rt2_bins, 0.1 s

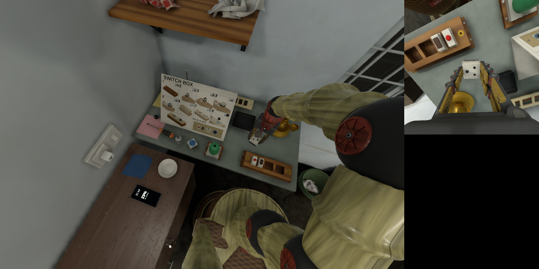R 449 20 111, 1 0 -100, 41 91 1, 42. Base. Camera 36 208 851, 44 12 -89, 26 -97 0

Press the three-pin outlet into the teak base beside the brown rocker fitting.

0 122 122 128 128 128 156 190 128 128 128
